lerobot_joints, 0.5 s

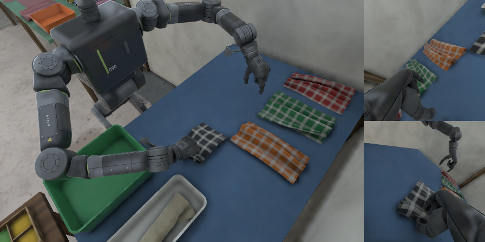R joints 64 37 -74 87 104 -55 -56, 471 -55 21, 0 17 -98, 0 98 17, 26, tips 15 19 124, 15 75 125, 6 44 74, -10 40 66, -21 39 60. L joints 60 67 -57 102 67 -59 18, 519 343 101, 0 0 -100, -97 26 0, 47, tips 15 -4 124, 15 -89 125, 6 -43 74, -10 -40 66, -21 -39 60. Torso joints 271. Base. Camera 779 -311 740, -48 39 -79, 74 66 -12
{"right_j1.pos": 64.2, "right_j2.pos": 36.6, "right_j3.pos": -74.0, "right_j4.pos": 87.0, "right_j5.pos": 104.5, "right_j6.pos": -54.7, "right_j7.pos": -55.7, "right_grip.pos": 27, "right_thumb_x.pos": 15.2, "right_thumb_y.pos": 18.8, "right_thumb_z.pos": 124.3, "right_index_x.pos": 15.2, "right_index_y.pos": 75.3, "right_index_z.pos": 125.2, "right_middle_x.pos": 6.5, "right_middle_y.pos": 43.7, "right_middle_z.pos": 74.3, "right_ring_x.pos": -10.1, "right_ring_y.pos": 40.3, "right_ring_z.pos": 66.1, "right_little_x.pos": -21.4, "right_little_y.pos": 38.8, "right_little_z.pos": 60.1, "left_j1.pos": 59.6, "left_j2.pos": 67.4, "left_j3.pos": -56.8, "left_j4.pos": 101.8, "left_j5.pos": 67.5, "left_j6.pos": -58.5, "left_j7.pos": 18.2, "left_grip.pos": 49, "left_thumb_x.pos": 15.2, "left_thumb_y.pos": -4.2, "left_thumb_z.pos": 124.2, "left_index_x.pos": 15.1, "left_index_y.pos": -89.4, "left_index_z.pos": 125.4, "left_middle_x.pos": 6.2, "left_middle_y.pos": -43.1, "left_middle_z.pos": 73.9, "left_ring_x.pos": -10.2, "left_ring_y.pos": -40.5, "left_ring_z.pos": 66.2, "left_little_x.pos": -21.5, "left_little_y.pos": -38.9, "left_little_z.pos": 59.9, "t1.pos": 271.4, "forward.pos": 0.0, "left.pos": 0.0, "turn_left.pos": 0.0}

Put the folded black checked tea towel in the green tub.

{"right_j1.pos": 64.0, "right_j2.pos": 36.5, "right_j3.pos": -74.0, "right_j4.pos": 86.6, "right_j5.pos": 104.4, "right_j6.pos": -54.6, "right_j7.pos": -56.1, "right_grip.pos": 19, "right_thumb_x.pos": 15.3, "right_thumb_y.pos": 24.0, "right_thumb_z.pos": 124.3, "right_index_x.pos": 15.2, "right_index_y.pos": 71.4, "right_index_z.pos": 125.2, "right_middle_x.pos": 6.5, "right_middle_y.pos": 43.8, "right_middle_z.pos": 74.4, "right_ring_x.pos": -10.1, "right_ring_y.pos": 40.3, "right_ring_z.pos": 66.3, "right_little_x.pos": -21.3, "right_little_y.pos": 38.9, "right_little_z.pos": 59.6, "left_j1.pos": 59.6, "left_j2.pos": 67.3, "left_j3.pos": -56.8, "left_j4.pos": 101.7, "left_j5.pos": 67.5, "left_j6.pos": -58.5, "left_j7.pos": 18.1, "left_grip.pos": 49, "left_thumb_x.pos": 15.0, "left_thumb_y.pos": -4.7, "left_thumb_z.pos": 124.5, "left_index_x.pos": 15.0, "left_index_y.pos": -90.2, "left_index_z.pos": 124.9, "left_middle_x.pos": 6.2, "left_middle_y.pos": -43.1, "left_middle_z.pos": 74.0, "left_ring_x.pos": -10.2, "left_ring_y.pos": -40.5, "left_ring_z.pos": 66.3, "left_little_x.pos": -21.2, "left_little_y.pos": -38.9, "left_little_z.pos": 60.0, "t1.pos": 271.4, "forward.pos": 0.1, "left.pos": 0.0, "turn_left.pos": 0.0}
